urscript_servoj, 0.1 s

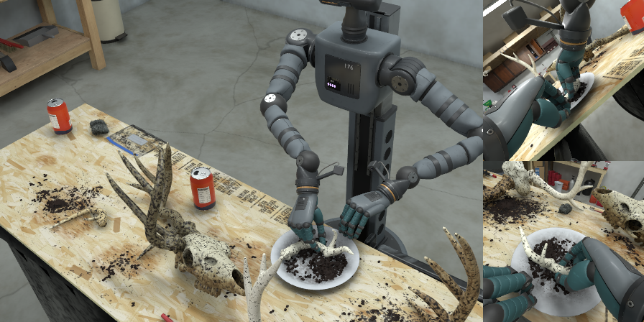R joints 74 -11 -86 50 42 -45 80, 562 213 856, 4 46 -89, 99 7 9, 6, tips 16 32 124, 16 61 125, 7 45 63, -10 42 56, -22 42 51. L joints -5 66 -14 115 23 -14 39, 485 243 865, 55 -20 -81, -76 28 -59, 0, tips 15 -40 123, 20 -50 125, 4 -50 125, -13 -48 121, -28 -49 110. Torso joints 674. Camera 1544 850 2036, -59 -53 -61, -63 78 -7
servoj([1.2863, -0.1949, -1.5013, 0.8807, 0.7265, -0.7780, 1.4023]) # right
rq_move(239) # right
set_thumb([0.016, 0.032, 0.124]) # right
set_index([0.016, 0.061, 0.125]) # right
set_middle([0.007, 0.045, 0.063]) # right
set_ring([-0.010, 0.042, 0.056]) # right
set_little([-0.022, 0.042, 0.051]) # right
servoj([-0.0806, 1.1547, -0.2503, 2.0086, 0.4015, -0.2401, 0.6795]) # left
rq_move(255) # left
set_thumb([0.015, -0.040, 0.123]) # left
set_index([0.020, -0.050, 0.125]) # left
set_middle([0.004, -0.050, 0.125]) # left
set_ring([-0.013, -0.048, 0.121]) # left
set_little([-0.028, -0.049, 0.110]) # left
set_torso([0.674])

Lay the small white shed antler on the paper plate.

rq_move(255) # right
set_thumb([0.017, 0.054, 0.116]) # right
set_index([0.019, 0.040, 0.117]) # right
set_ring([-0.011, 0.043, 0.056]) # right
servoj([-0.0800, 1.1542, -0.2512, 2.0078, 0.4014, -0.2401, 0.6792]) # left
set_thumb([0.016, -0.042, 0.123]) # left
set_index([0.021, -0.050, 0.124]) # left
set_middle([0.004, -0.049, 0.124]) # left
